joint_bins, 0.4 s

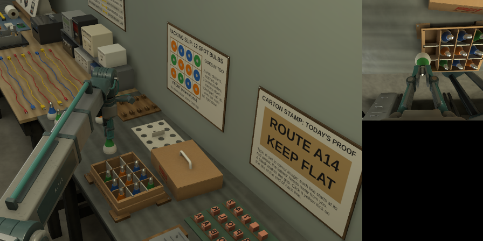R joints -7 99 101 100 0 -99 46, 698 77 994, 0 1 -100, -64 -77 -1, 12. Torso joints 627. Base. Camera -489 -583 1868, 81 26 -52, 32 -95 2

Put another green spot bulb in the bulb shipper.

132 128 124 124 128 128 124 0 128 128 128 128
